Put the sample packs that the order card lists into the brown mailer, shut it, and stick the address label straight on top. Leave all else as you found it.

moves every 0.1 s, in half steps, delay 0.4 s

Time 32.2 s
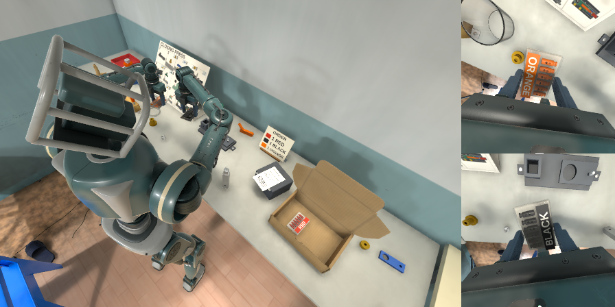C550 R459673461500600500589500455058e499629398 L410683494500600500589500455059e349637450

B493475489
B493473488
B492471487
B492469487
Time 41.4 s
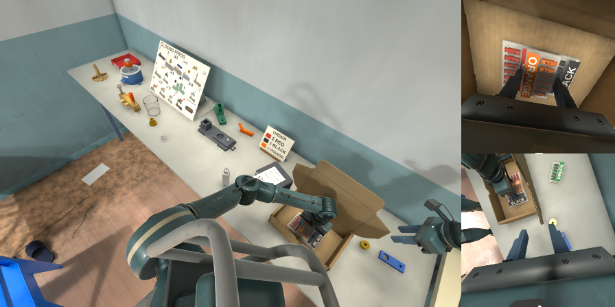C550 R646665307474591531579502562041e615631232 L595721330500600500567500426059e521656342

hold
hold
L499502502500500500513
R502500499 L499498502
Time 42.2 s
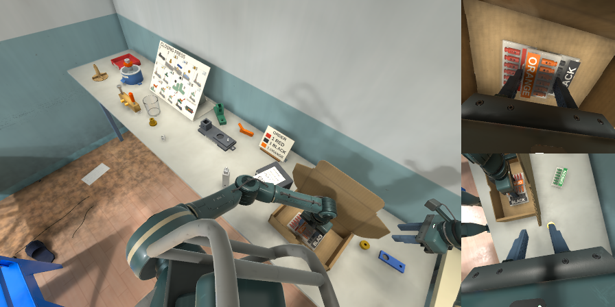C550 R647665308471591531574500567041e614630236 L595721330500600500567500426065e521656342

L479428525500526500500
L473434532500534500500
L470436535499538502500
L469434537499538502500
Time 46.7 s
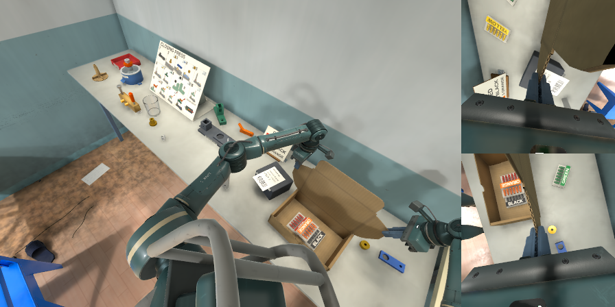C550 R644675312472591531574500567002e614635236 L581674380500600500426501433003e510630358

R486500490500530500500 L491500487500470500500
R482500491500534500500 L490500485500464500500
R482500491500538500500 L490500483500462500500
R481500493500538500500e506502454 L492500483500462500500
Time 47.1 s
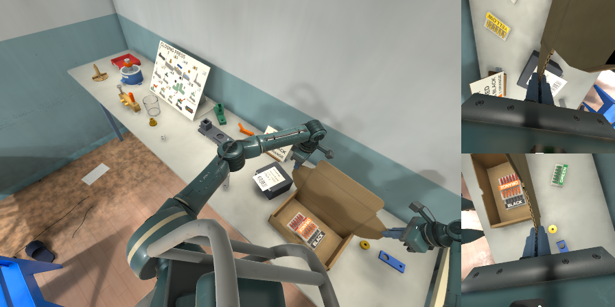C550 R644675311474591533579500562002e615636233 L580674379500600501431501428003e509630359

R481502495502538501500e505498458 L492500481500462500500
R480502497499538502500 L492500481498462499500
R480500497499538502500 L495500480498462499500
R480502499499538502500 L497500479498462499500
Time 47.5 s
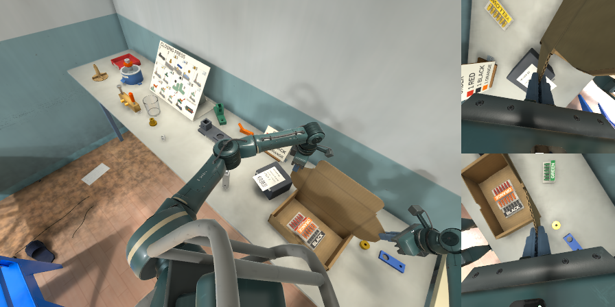C550 R640674309484591539592499539002e618638222 L578674376501600501453501412003e505630361

R480502499500538500500 L499500479500462500500
R479502501500538500500 L501500480500462500500
R481500503499536502500e500500500 L501500480498462499500e500496500
R480500505499536502500e501492504 L501500480498462501500
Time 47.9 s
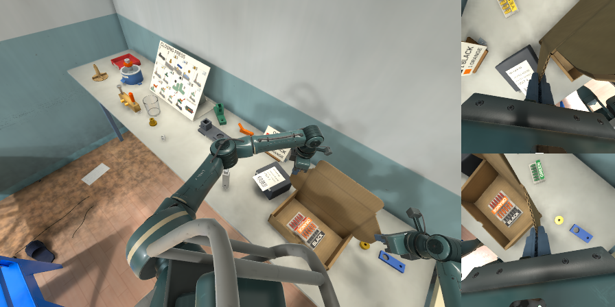C550 R636674308496590542599499511002e618638214 L577674373501600501479501402003e503631362

R480502505499538502500 L503500480500462500500
R482502506500538500500 L505500481500462500500
R483500508499536502500 L507500481498462499500
R483500510499536502500 L507500481498462499500
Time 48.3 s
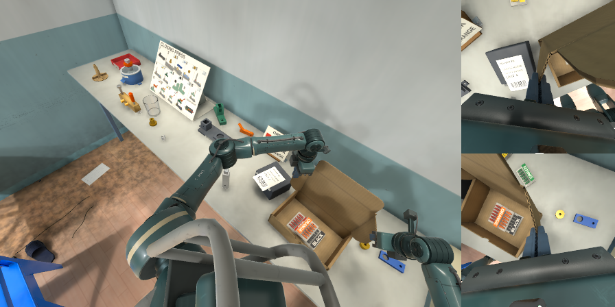C550 R632674308508590542599500483002e618638212 L576674368501600501508501400003e502632363

R483502510500538500500 L509500482500464500500
R485502510500538500500 L509500482500464500500
R485502510502538501500 L509500482500462500500e507496496
R483502510502536499500 L507502481501462496500e499494502
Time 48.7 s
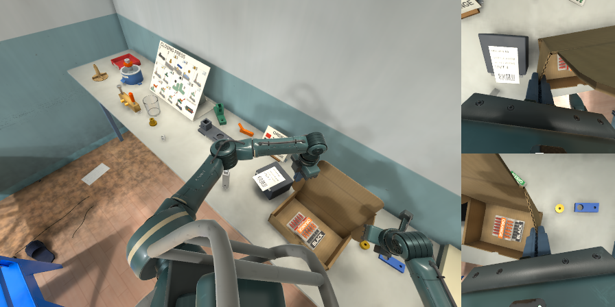C550 R628674309519590538590500456002e619637214 L577674364501600501536500407003e503632362

R480506507505534495500e498500514 L505504481504464493500e493502504
R475512500513530489500 L497510479510470486500
R472518490519524484500 L488518474516478479500
R472524482522512479500 L479524472519488476500
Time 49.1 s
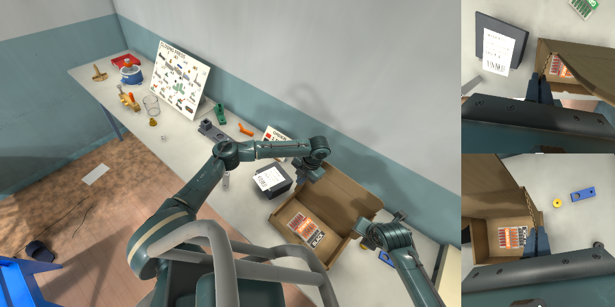C550 R625675312530590532573500432002e618636220 L579674360501600501561500420003e504632361

R473528476525504476500 L474526474523496475500
R473532476525500476500 L473530476526498474500
R475534477525500476500 L475534477524500473500
R477536479525500476500 L477538479524500473500
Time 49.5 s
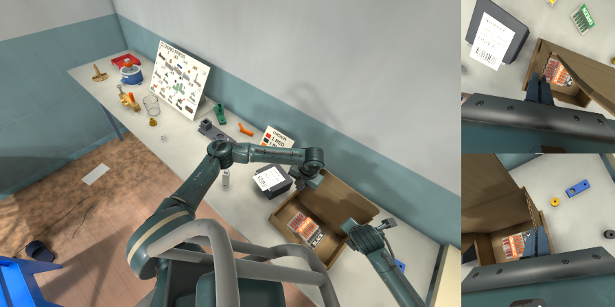C550 R619677311545582534558502419002e618638222 L578677355512599511575498434003e500634364

R478538482525502476500 L478538482526500474500
R480540482525502476500e490544489 L481540485526500474500
R483540485525500476500e488544491 L483542485526500474500e482530499
R487540488523500475500e486546492 L487542488523500475500
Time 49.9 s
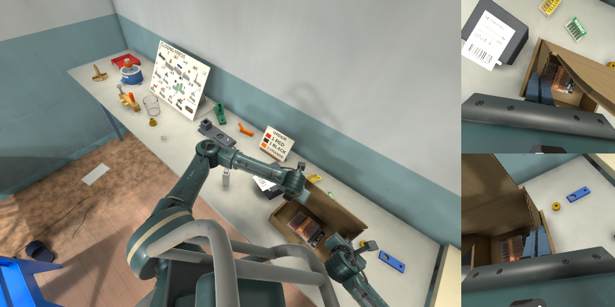C550 R614684306561563548559505419002e617645215 L572684350532590529575495434003e489639368

R489538489523500477500e485544496 L488540491521500477500
R490530491519500482500 L491532494517500482500
R493520496513500489500 L493522494511498489500
R496508499 L499510498506498493500
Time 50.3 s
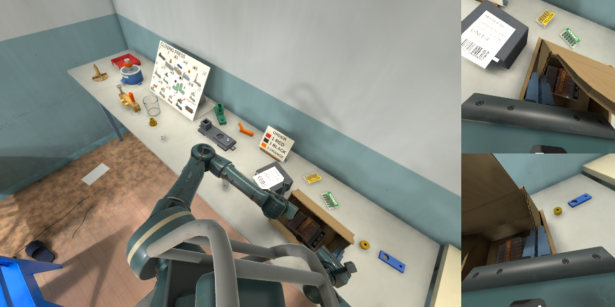C550 R610693302572539558560508420002e615655212 L568692346549574545573492432003e483646369

R498502499 L500504500
L501500502500500500500
hold
hold
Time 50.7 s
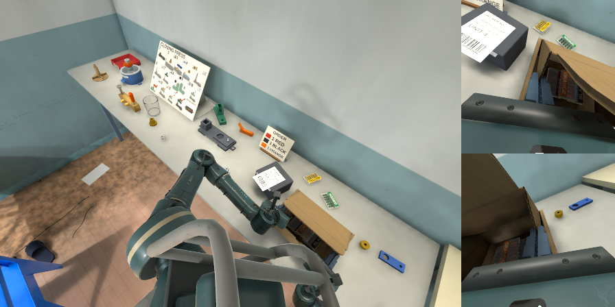C550 R608699300576523561561509421002e612663212 L566698345558562553572490432003e481653368

L501500502500498500510
hold
L502500501500500500500
hold
L499498498
L489492489
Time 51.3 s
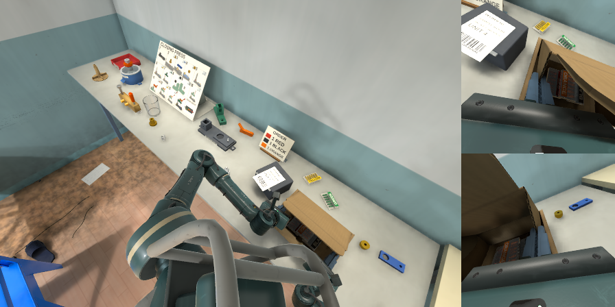C550 R608699300576523561561509421002e612664212 L566698345558562553572490432006e481653368

L477486477500500500540
L469482469500502500540
L469480469501504502540e499492502
L480480480500510506540e497480505
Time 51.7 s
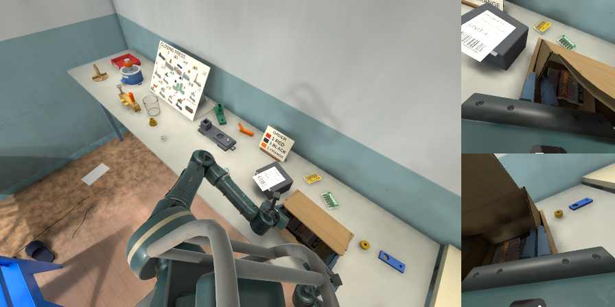C550 R608699300576523561561509421002e612664212 L566698344558562553572490432013e481653368

L494482490501516511540
R501502498499498498500 L497480495502524517540
R501500496497494495500 L499474498501530519500
R501500496493492494500 L497472497501532521500
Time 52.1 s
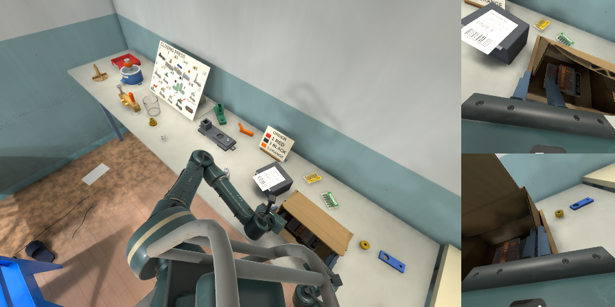C550 R608698300575523561561509421002e612663212 L560695339559562552571491431035e480653368

R501500496493494494500 L497474497503532521500
R501500496493494494500 L497474497503532521500
R501500496495494495500 L497474497503532521500
L497472497501532521500e484458504
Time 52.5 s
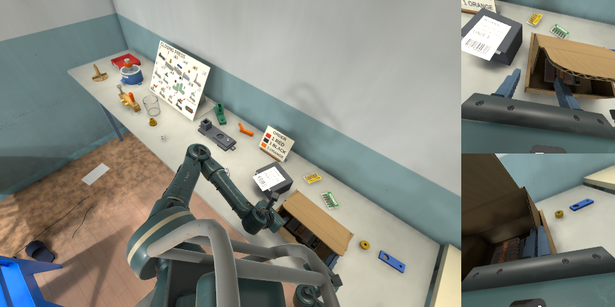C550 R608699300575523563563507423002e612663211 L559690337560568543559499419071e477646370

L497472497501532521500e489456503
R500502500500500500500 L497474497503532521500
L497474497503532521500
L499472496503534521500
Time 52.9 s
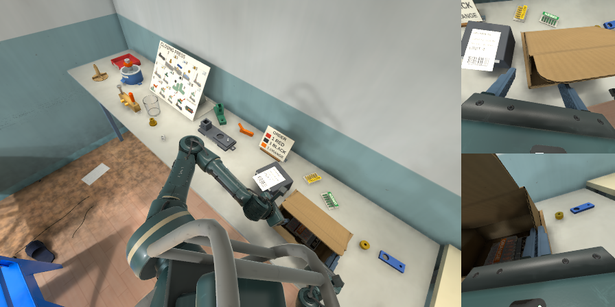C550 R608699299572523565567500426002e613661209 L558684336557577530537509408084e473638372

L501472496503534521500
L503472495503532521500
L506472493503532521500
L510472492503532521500
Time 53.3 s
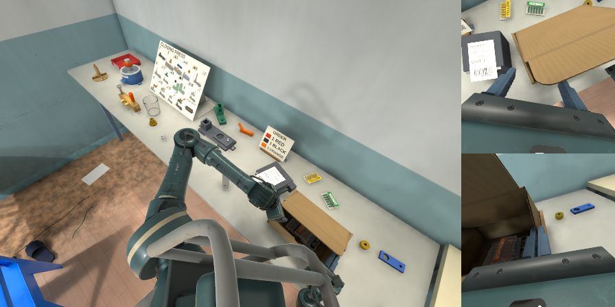C550 R608699299572523565567500426002e613661209 L558679336551584520515514402084e471629372

L515472491501532521500
L521472489501532521500
L528470487503534519500
L542470482503534519500
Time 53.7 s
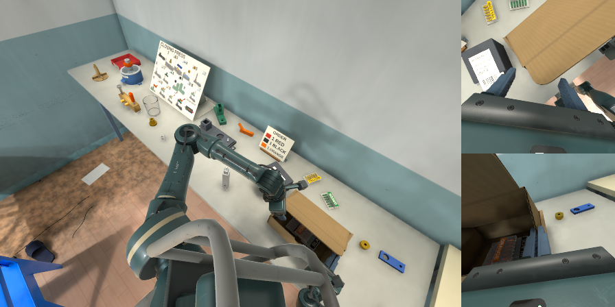C550 R608699299572523565567500426002e613661209 L558672335539592509485516402084e474624372

L555472479503532521500
L565478474503532521500e592476456
L568488470503532519500e592480448
L568504470504530518500
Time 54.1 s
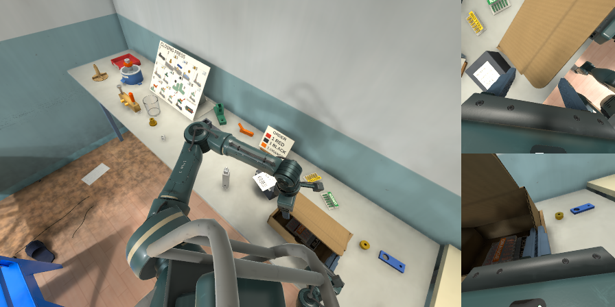C550 R608699299572523565567500426002e613661209 L563666332525597502459512409084e484620369

L563518471504526516500
L550530476503518511500
L531538483500510506500
L511544490499504502500
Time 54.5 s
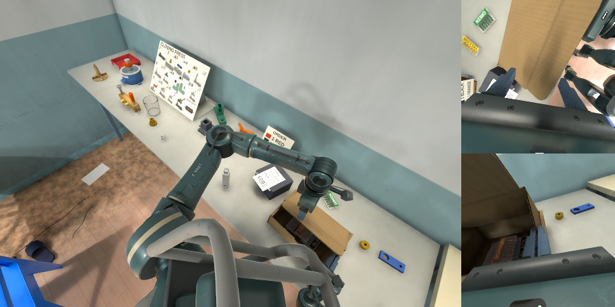C550 R608699299572523565567500426002e613661209 L576661327510600499437505422084e503615360

L496548493
L489550493
L491552494
L498556501502500499500e499518504
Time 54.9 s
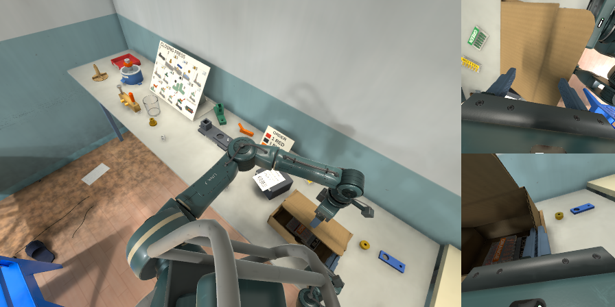C550 R608699299572523565567500426002e613661209 L586666322500600500427500432084e517618350

L504556507
L511550513
L513544514
L506520508
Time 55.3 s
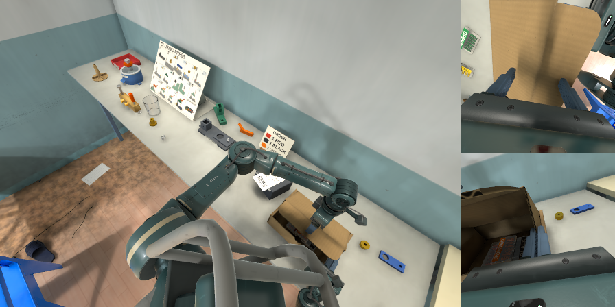C550 R608699299572522565567500426002e613661209 L585677319500600499426499433085e517623352

L496498499
L489478493
L488472491
L493480496
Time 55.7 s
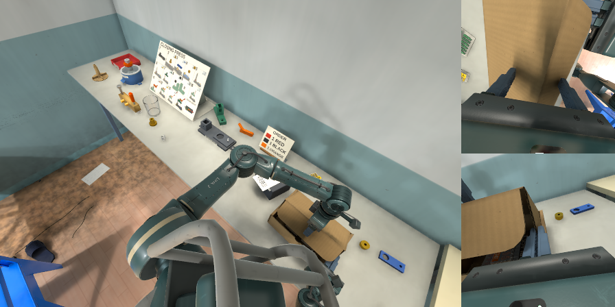C550 R608699299573522565567499426002e613662209 L587686321500600499426499433084e518627351

L498492499
hold
hold
R500500500502500501511
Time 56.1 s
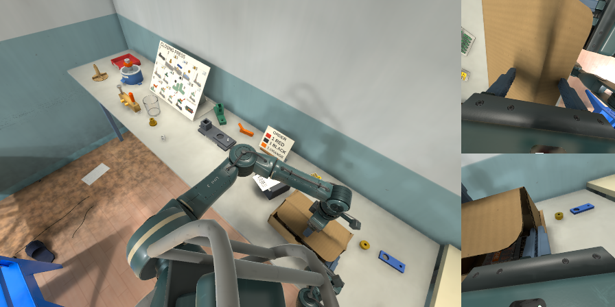C550 R608699299573523565567500426002e613661209 L585683320500600500426500433084e517626352

hold
hold
hold
R493498494
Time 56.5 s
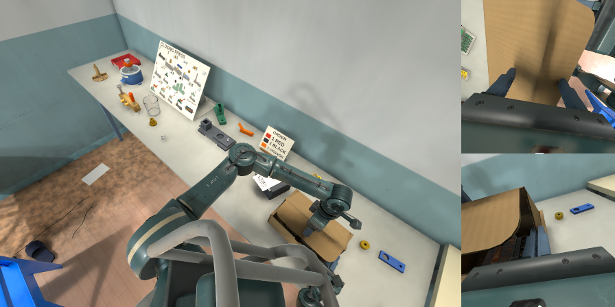C550 R608699299573523565567500426002e613661209 L585682320500600500426500433084e517625352

R482494483
R474492472e500498492
R478490467
R495488464
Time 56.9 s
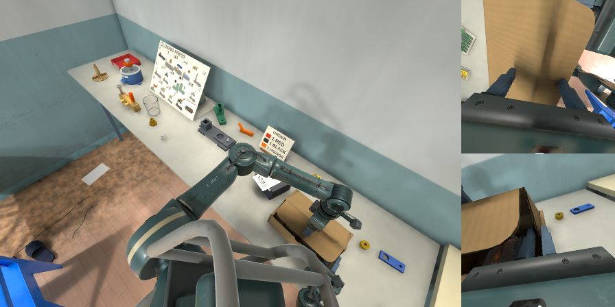C550 R608699299572522565567500426013e613661209 L585682320500600500426500433084e517625352

R520492456
R536492451497500503540
R539492453492500508540e502454430
R535494460488500513540e500450438
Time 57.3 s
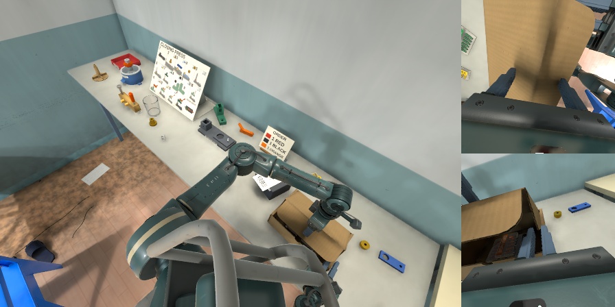C550 R604697294572522565567500426013e613661207 L585682320500600500426500433084e517625352

R530498466485500517540e497454448
R532498482480500520540
R541496503477500523540
R552492524476500527540
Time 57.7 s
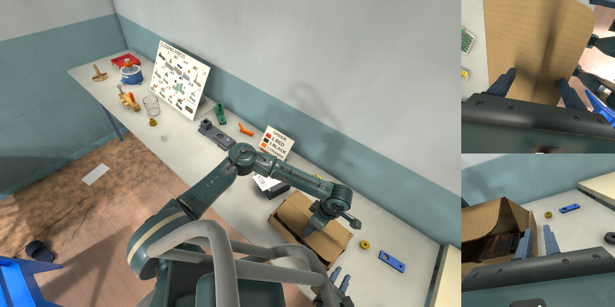C550 R610695284572526565567500426026e613655193 L585682320500600500426500433084e517625352

R556490540474500528538
R559486551474500528500
R559486559474500528500e520458559
R555490564474500528500e519458575
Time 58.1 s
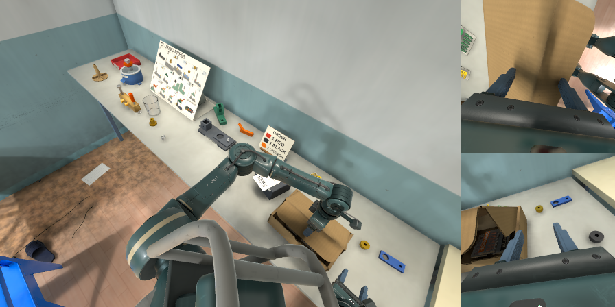C550 R617694280567545560567500426062e613645185 L585682320500600500426500433084e517625352

R548496569474500528500e516466587
R535506569474500528500e510480594
R524514573476500527500e501488604 L502500501500500500500e500498500
R513524576476500527500 L500502500
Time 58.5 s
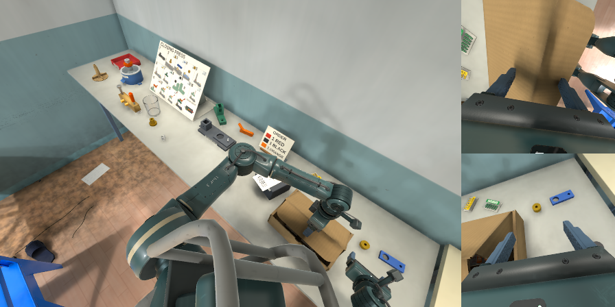C550 R630691291555568549567500426098e617636193 L585682320500600500426500433084e517625352

R502534579474500526500
R491542580476500527500
R484542574479500523500
R482542568480502522500
